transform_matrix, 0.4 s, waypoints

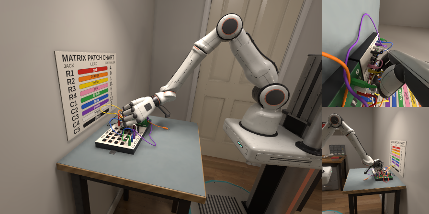R 751 -12 55, 84 -12 -53, 16 99 3, 0, tips 23 55 155, 26 78 158, 9 64 89, -15 62 79, -32 59 72. Base. Camera 556 677 413, 0 -94 -34, -100 -3 9
matrix: -0.522 0.160 0.838 0.751 0.110 0.987 -0.120 -0.012 -0.846 0.029 -0.533 0.055; gripper: 0.000; thumb: 0.023 0.055 0.155; index: 0.026 0.078 0.158; middle: 0.009 0.064 0.089; ring: -0.015 0.062 0.079; little: -0.032 0.059 0.072
base: 0.000 0.000 0.000

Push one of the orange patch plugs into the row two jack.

matrix: -0.528 0.157 0.835 0.748 0.112 0.987 -0.115 -0.018 -0.842 0.033 -0.539 0.055; thumb: 0.028 0.079 0.140; index: 0.031 0.054 0.141; ring: -0.015 0.062 0.078; little: -0.031 0.059 0.071
